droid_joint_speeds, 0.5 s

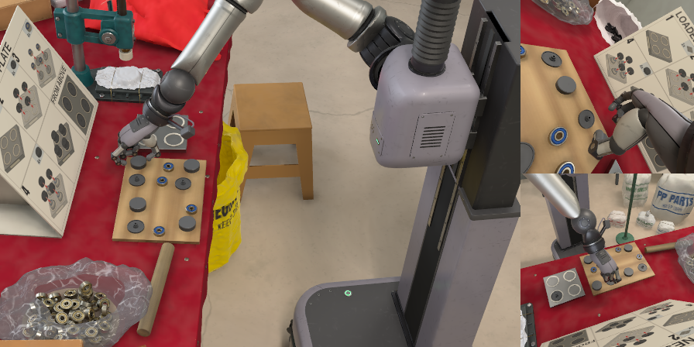R joints 124 23 25 92 83 18 -114, 597 -119 51, 0 0 -100, 98 19 0, 26, tips 13 13 90, 13 67 92, 5 36 62, -8 34 55. Torso joints 667. Base. Camera 586 1229 1322, -13 -71 -70, -99 14 4

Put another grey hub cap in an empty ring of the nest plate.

[-0.06, -0.04, 0.00, -0.04, -0.06, -0.01, 0.07, 0.67, 0.000, 0.000, 0.000, 0.000, 0.000, 0.000, 0.000, 0.000, 0.000, 0.000, 0.000, 0.000, 0.000, 0.000, 0.000, 0.000]
